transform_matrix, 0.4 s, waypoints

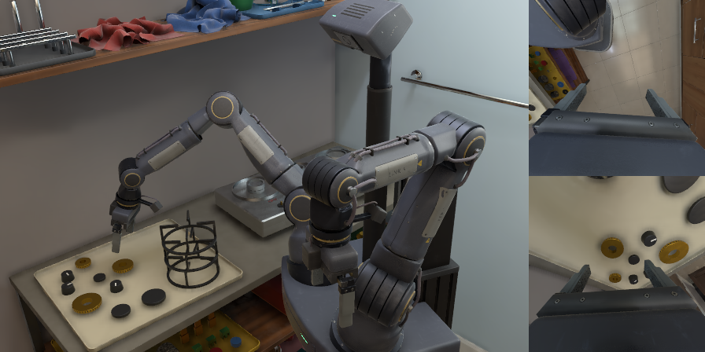R 547 -451 922, 25 -12 -96, 44 90 0, 99. L 219 306 1168, 0 0 -100, 0 100 0, 110. Base. Camera 531 1015 1781, -25 -86 -44, -95 30 -5
right matrix: -0.862 0.443 0.246 0.547 0.427 0.896 -0.119 -0.451 -0.273 0.002 -0.962 0.922; gripper: 0.099
left matrix: -1.000 0.000 -0.001 0.219 0.000 1.000 0.000 0.306 0.001 0.000 -1.000 1.168; gripper: 0.110
base: 0.000 0.000 0.000

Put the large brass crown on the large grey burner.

right matrix: -0.922 0.198 0.332 0.659 0.188 0.980 -0.064 -0.346 -0.338 0.004 -0.941 0.884
left matrix: -1.000 0.000 0.000 0.219 0.000 1.000 0.001 0.306 0.000 0.001 -1.000 1.168
